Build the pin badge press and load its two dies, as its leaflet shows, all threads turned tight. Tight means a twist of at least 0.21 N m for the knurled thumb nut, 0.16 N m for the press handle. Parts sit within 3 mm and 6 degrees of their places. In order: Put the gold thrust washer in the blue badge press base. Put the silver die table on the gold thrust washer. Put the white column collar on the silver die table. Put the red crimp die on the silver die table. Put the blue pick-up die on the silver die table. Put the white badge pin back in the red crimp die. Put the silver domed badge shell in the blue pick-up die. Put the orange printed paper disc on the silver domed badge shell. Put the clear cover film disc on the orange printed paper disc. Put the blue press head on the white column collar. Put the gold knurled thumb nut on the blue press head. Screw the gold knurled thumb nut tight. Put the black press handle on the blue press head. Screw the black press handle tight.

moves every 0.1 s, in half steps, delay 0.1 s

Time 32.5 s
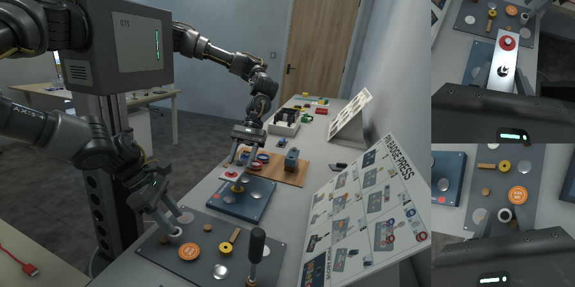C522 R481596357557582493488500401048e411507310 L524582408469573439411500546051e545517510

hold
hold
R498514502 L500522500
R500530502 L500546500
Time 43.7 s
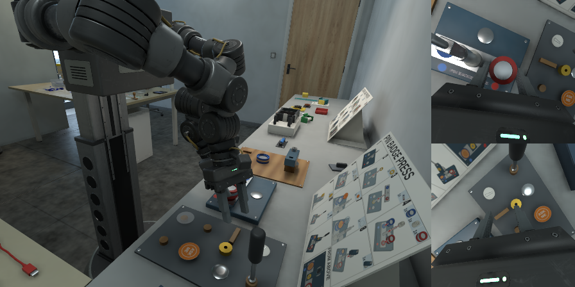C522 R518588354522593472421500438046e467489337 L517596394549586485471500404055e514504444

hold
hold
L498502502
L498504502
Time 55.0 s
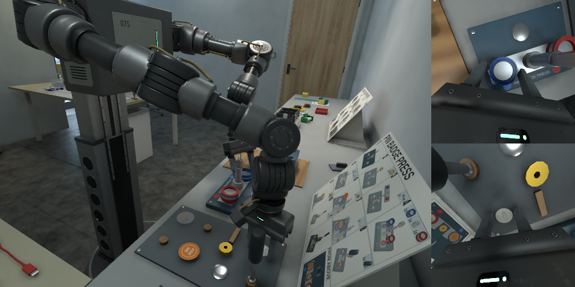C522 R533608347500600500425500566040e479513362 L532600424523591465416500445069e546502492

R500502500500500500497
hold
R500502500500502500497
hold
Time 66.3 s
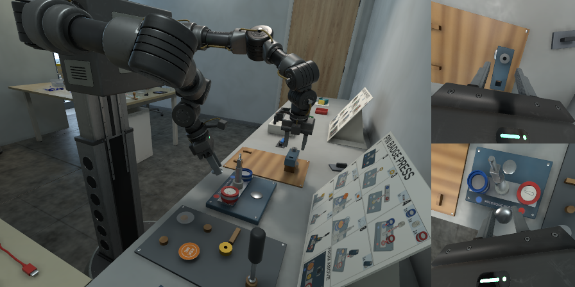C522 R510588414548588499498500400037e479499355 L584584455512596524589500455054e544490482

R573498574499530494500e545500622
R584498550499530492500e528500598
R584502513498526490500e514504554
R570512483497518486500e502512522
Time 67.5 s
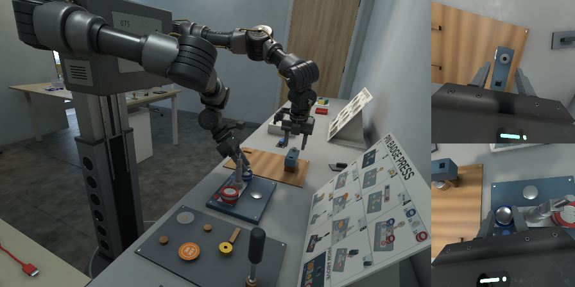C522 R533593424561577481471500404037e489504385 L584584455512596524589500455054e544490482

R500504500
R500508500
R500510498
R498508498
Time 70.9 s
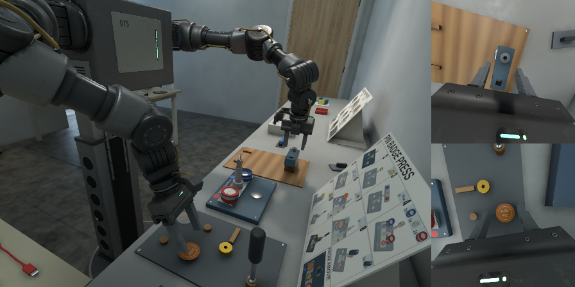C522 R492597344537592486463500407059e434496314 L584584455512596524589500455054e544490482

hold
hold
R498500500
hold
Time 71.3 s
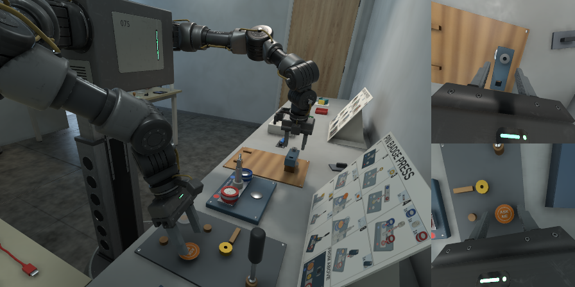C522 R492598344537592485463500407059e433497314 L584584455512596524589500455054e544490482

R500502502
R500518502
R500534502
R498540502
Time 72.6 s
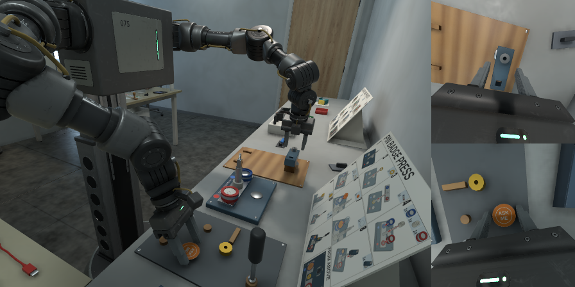C522 R492606345536592486463500407055e434503316 L584584455512596524589500455054e544490482

R500500500500500500497
hold
R500500500500500500497
hold
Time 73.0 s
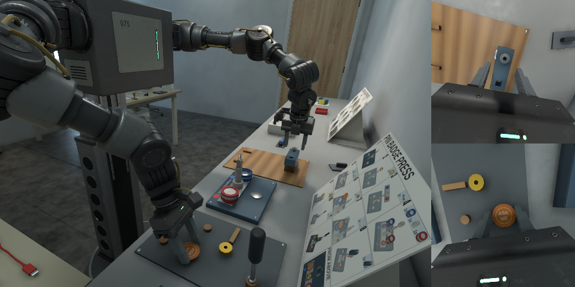C522 R492606345536592486463500407049e434503316 L584584455512596524589500455054e544490482

hold
R500500500500500500496
R500500502500500500509
hold
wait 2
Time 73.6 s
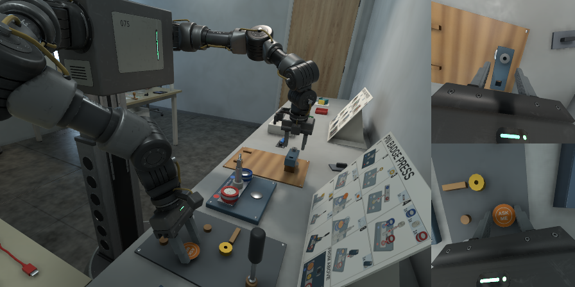C522 R492606345536592485463500407048e434503316 L584584455512596524589500455054e544490482

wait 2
R499474504
R503452514
R511448547500500498500
R515462581497500496500e571482530
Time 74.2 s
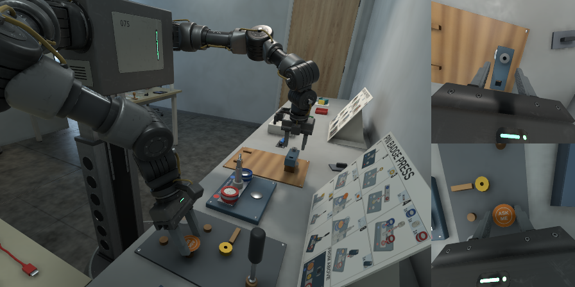C522 R492600347537592486463500407048e434500315 L584584455512596524589500455054e544490482

R521472604497500496500
R525476611497500496500
R525478613497500496500
R523480612497500494500
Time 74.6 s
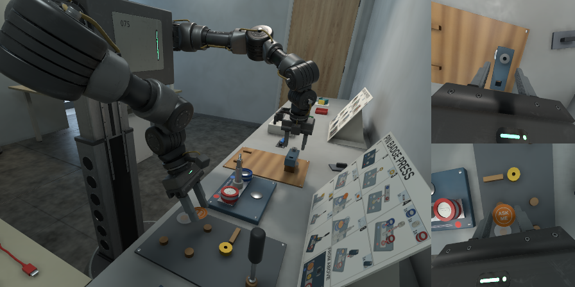C522 R497594368540590485463500407048e451498324 L584584455512596524589500455054e544490482

R523480612497502494500e616496613
R525480611497502494500e613486628
R529482613e606468643
R533486612497500496500e593456654
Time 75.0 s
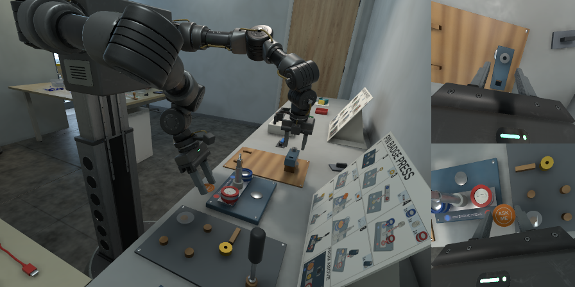C522 R501590390543589483463500407048e474497346 L584584455512596524589500455054e544489482

R540488608497500494500e575458651
R544492608499500494500e549480633
R549494603499500494500
R557498599499500494500
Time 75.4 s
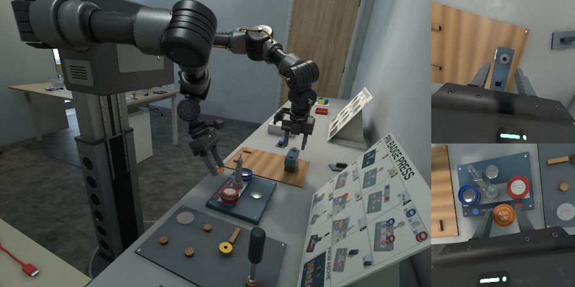C522 R509588413546587482463500407048e489490376 L584584455512596524589500455054e544489482

R574498580497500494500
R588500557497500492500e507518548
R584504517498500490500
R572510485498500488500e495526487
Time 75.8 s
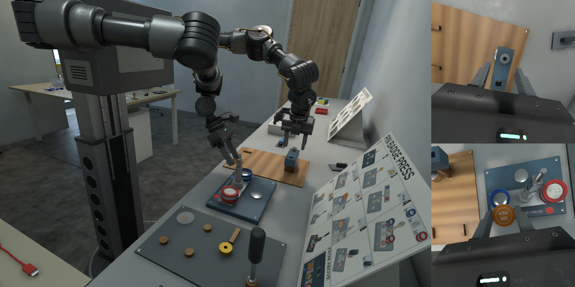C522 R525588428549584479462499407048e492493392 L584584455512596524589500455054e544490482

R550520473495500483500e493542483
R525528481492500479500e495548495
R507520493493498485500
hold
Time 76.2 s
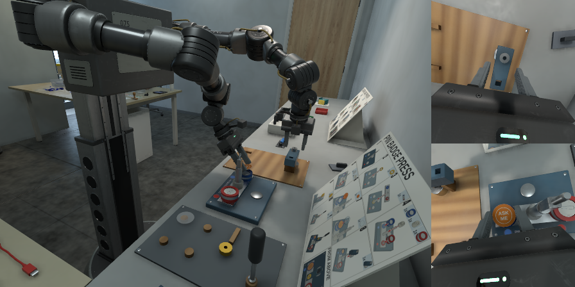C522 R533592424558578476462500407048e491500391 L584584455512596524589500455054e544490482

hold
hold
hold
hold
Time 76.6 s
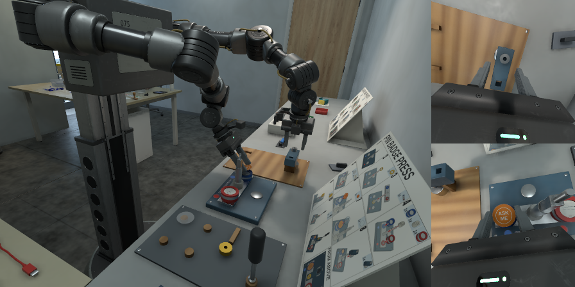C522 R533593424560577476463500407048e490501392 L584584455512596524589500455054e544490482

R502506498
R504510497e496518489
R502512498e494526487
R498508498e494522489
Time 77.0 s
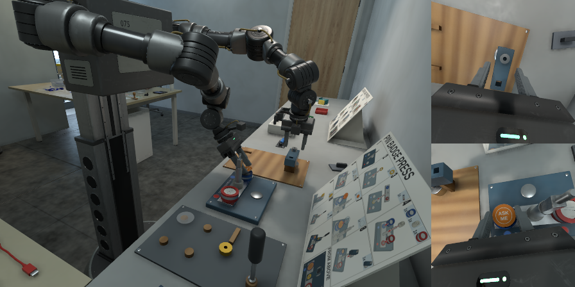C522 R534594424559577476463500407048e490503391 L584584455512596524589500455054e544490482

R496506501e497514492
R496502501500500500510
hold
hold
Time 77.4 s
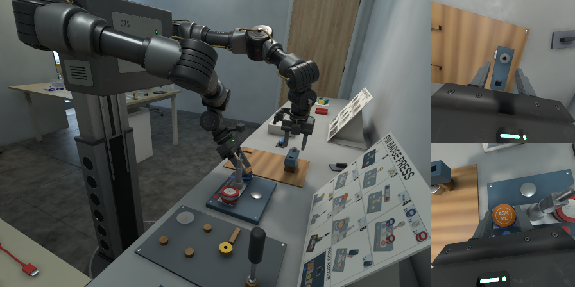C522 R533595424559577476463500407050e489506390 L584584455512596524589500455054e544490482

hold
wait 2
R485480509
R468464514502498502500
R436470516503492508500e506470501
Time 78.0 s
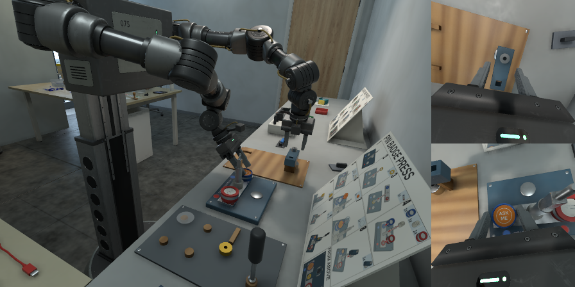C522 R532594424559577476463500407058e489506390 L584584455512596524589500455054e544490482

R413490502504488511500e509452502
R408500466505488513500e504448475
R419504425505490513500e492460424
R431504401503490514500
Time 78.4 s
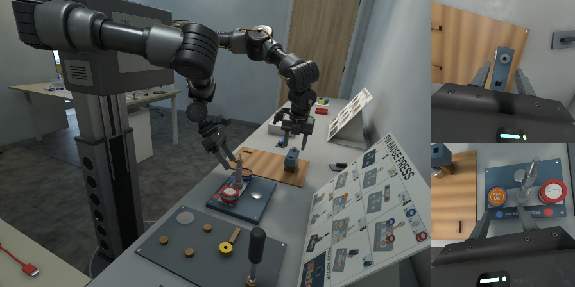C522 R517590424556581482469500405058e491497388 L584584455512596524589500455054e544490482

R440504395503488514500e458494359
R442504397503488514500e441502346
R440502397505490513500e422498343
R437502400505490513500e407494350
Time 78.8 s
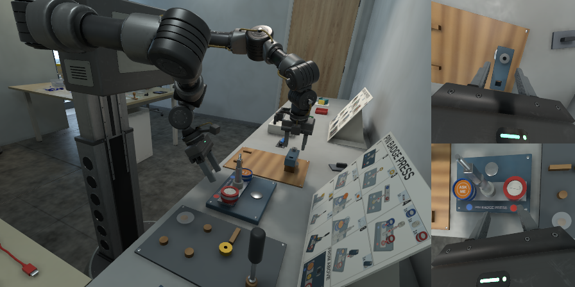C522 R505591403549586488477500403058e483495362 L584584455512596524589500455054e544490482

R439504401502490512500e397496362
R439506401502488512500e381496371
R443512409502490512500e371514383
R459528434501492508500e387540417
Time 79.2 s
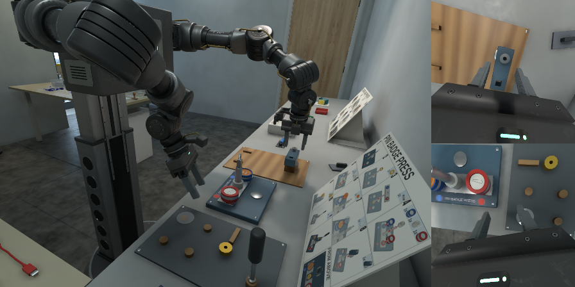C522 R492592383542590493484500401058e463494334 L584584455512596524589500455054e544490482

R477542464e425552457
R491532485500498502500
hold
hold
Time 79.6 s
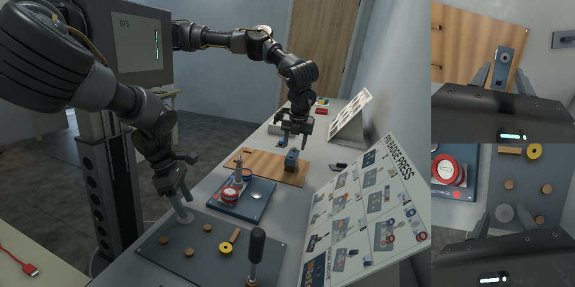C522 R486598373539592495488500401058e447502322 L584584455512596524589500455054e544490482

hold
hold
R498518500
R500536502
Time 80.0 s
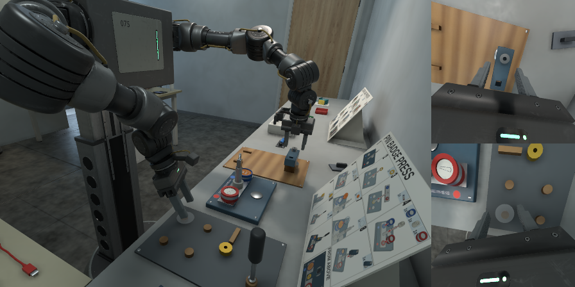C522 R487598373539592495488500401058e447502322 L584584455512596524589500455054e544490482

R500540502
R500532500
R498518500
hold
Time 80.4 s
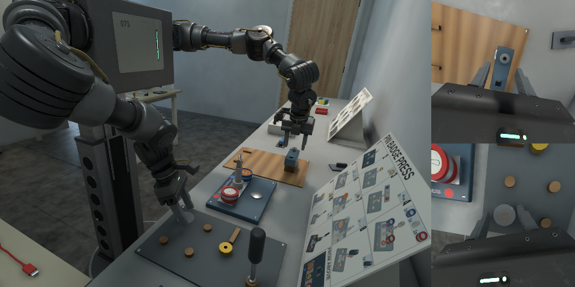C522 R487605374539592495488500401058e445508322 L584584455512596524589500455054e544490482

hold
R500500502500500500497
R500500500500500500496
R500500500
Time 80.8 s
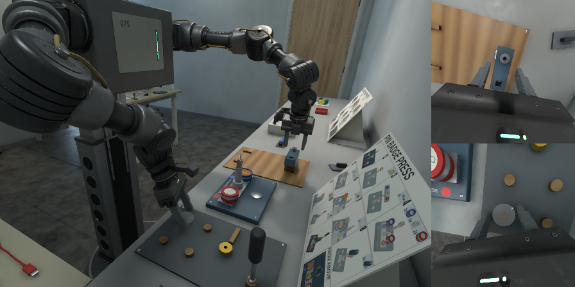C522 R486606374539592495488500401055e445508322 L584584455512596524589500455054e544490482

R500500500500500500497
hold
R500500500500500500497
hold
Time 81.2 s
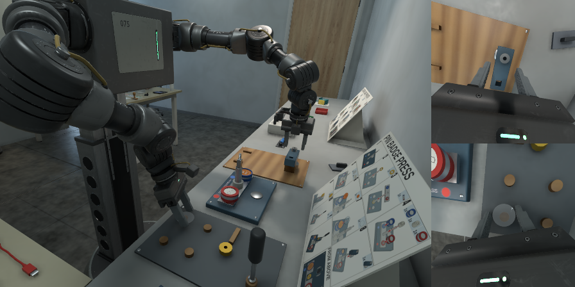C522 R487606374539592495488500401051e445509322 L584584455512596524589500455054e544490482

R500500500500500500497
hold
hold
R500500500500500500496
R500500500500500500509
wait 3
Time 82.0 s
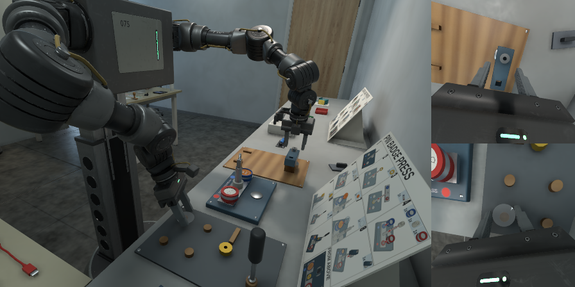C522 R487606374539592495488500401048e445509322 L584584455512596524589500455054e544490482

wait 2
R501474504
R506450513
R523442538500504498500
R541452568499506496500e602466567
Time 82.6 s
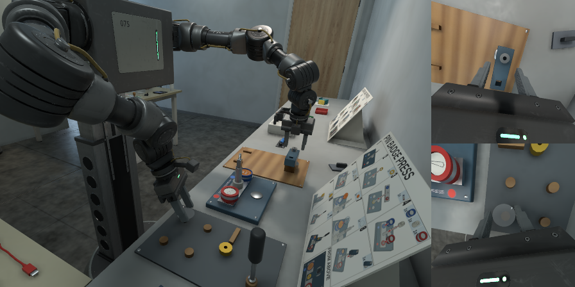C522 R487601374539592496488500401048e446505323 L584584455512596524589500455054e544490482

R554460586497506494500e626466597
R558464595497506494500
R559470597497508494500
R557474597499508494500
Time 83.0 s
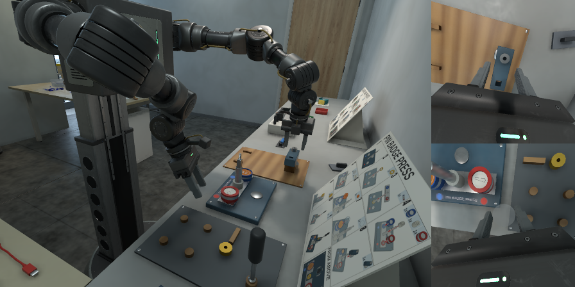C522 R496592390542590493484500401048e468499340 L584584455512596524589500455054e544490482

R555482600499508492500
R555488600499506492500e564488626
R557494599499506494500e555474632
R562496596499508494500e543478624
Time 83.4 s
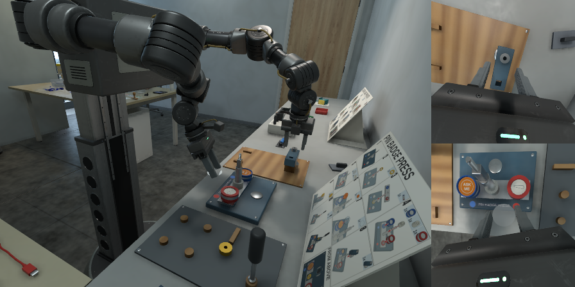C522 R508589411546588490479500402048e484496365 L584584455512596524589500455054e544490482

R574496580499508492500e526500595
R585496553498508490500e511516561
R585504511498506490500
R574512480498504488500
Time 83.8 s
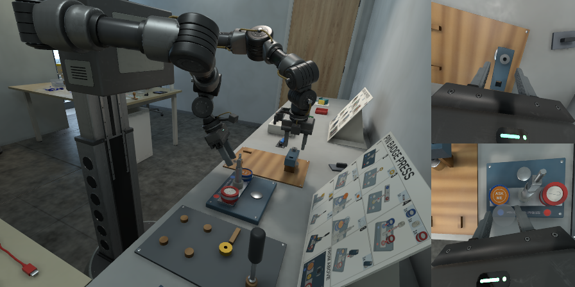C522 R522588427549586486473500404048e490495385 L584584455512596524589500455054e544490482

R548522475495502483500e494536489
R523526483494502481500e490552492
R507520495495500487500e491542498
hold
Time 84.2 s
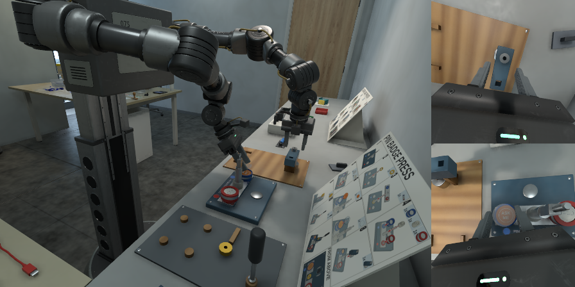C522 R534592424557580482471500404048e490501385 L584584455512596524589500455054e544490482

R500502498500500498500
hold
hold
R500504498 L500516500
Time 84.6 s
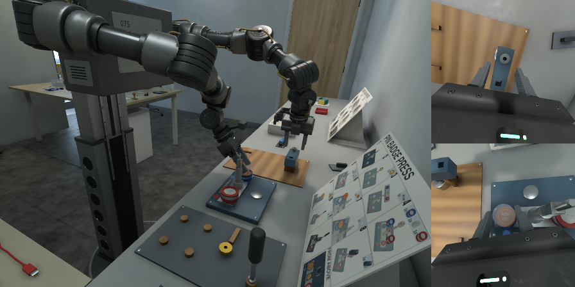C522 R534593424559578482471500404048e489504385 L584584455512596524589500455054e544490482

R499508496 L500532500498502500500
R499512496 L498542500
R498510498 L500540500
R496506501 L500538500
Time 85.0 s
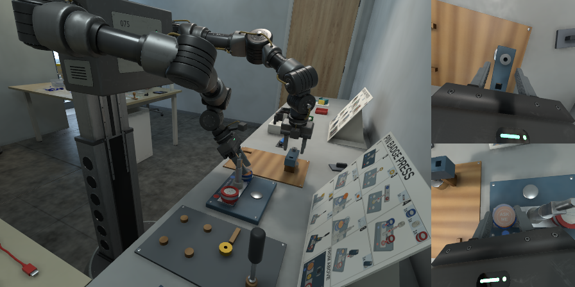C522 R534594424559578482471500404048e489505384 L584589455512597523589500454054e544493482

L500532500
R496500501 L500520500
L500508500
hold
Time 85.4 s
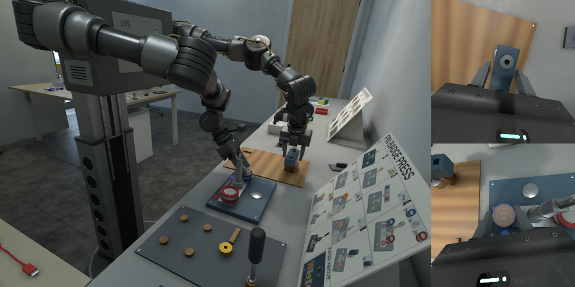C522 R533595424560578482471500404048e489505385 L584596455512597523589500454054e542499480

R500500500500500500510 L498500500500500500460
L500500500500500500460
L500500500500500500460
L500500500500500500460
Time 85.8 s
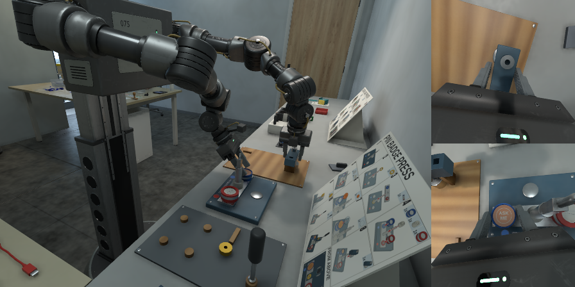C522 R533595424560578482471500404058e489505385 L584596455512597523589500454041e542499480

hold
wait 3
R489482506500496502497 L500470500
R474466513501490506500 L498438498
R449470522502480510496 L497410496500502500500
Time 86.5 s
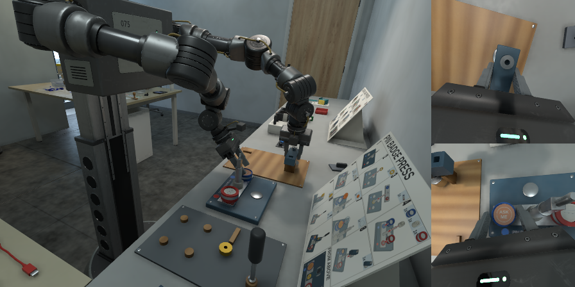C522 R532593424559579483472500404058e489505384 L584594455512597523589500454040e543498480

R429488523503472514500 L490402492500506500500
R423500502503468518497 L478422478500518500500
R432502472503468518500 L465450464500532500500
R441504444501468518497 L458474457502538500500e497464494
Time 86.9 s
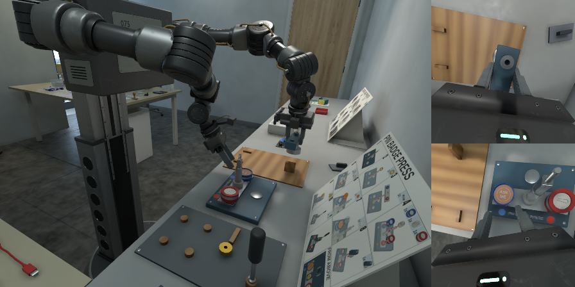C522 R519590426553585495491500400051e488501378 L581578452513597521585500447040e545485484

R446504429499468518500 L459480453500538500500e494470487
R451502420500466520497 L457482453500540500500e490472481
R456502417500466520500 L455482455500540500500
R466502413497466519500e435478402 L454482458500538500500
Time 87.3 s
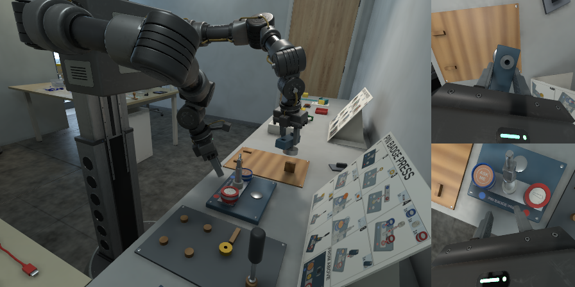C522 R508591412541591506514500401045e480497356 L573574443519597517566500425040e544479482

R475502411495466517500e440472417 L456482457500538500500
R487502407495468517500e445470431 L458484457500540500500
R495502407495468517500e453470446 L456486457500540500500
R505502406493468518500 L457484455500538500500
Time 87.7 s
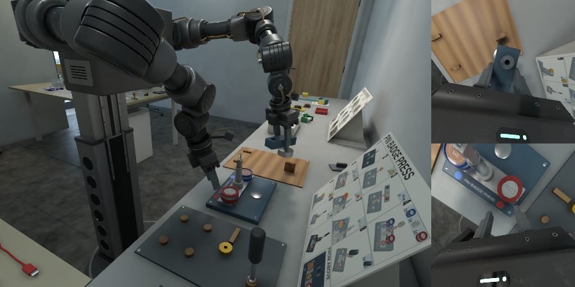C522 R504592393528596511537500407045e468492338 L564572434523597511543500410040e542475479

R511502404491466516500 L455484455500538500500
R514502402491466516500 L455482455500538500500
R516502401491468516500e490490492 L456482457500538500500
R517502403488468514500e497498496 L455482455500540500500
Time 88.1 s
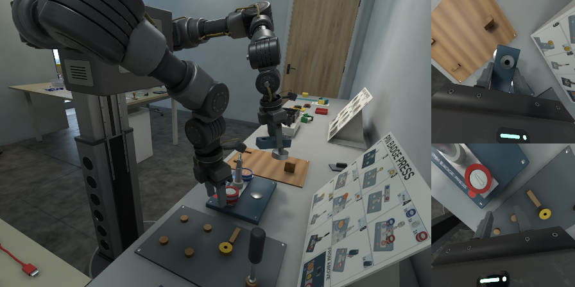C522 R507592374514599510558500419045e462487332 L556569425525597505517500401040e540472474

R515504404488468512500 L455484455500540500500
R517506403486468513500 L453484456500538500500
R517510407486470511500e517508513 L453484456500538500500
R511526439489478508500e513528514 L456484457500538500500
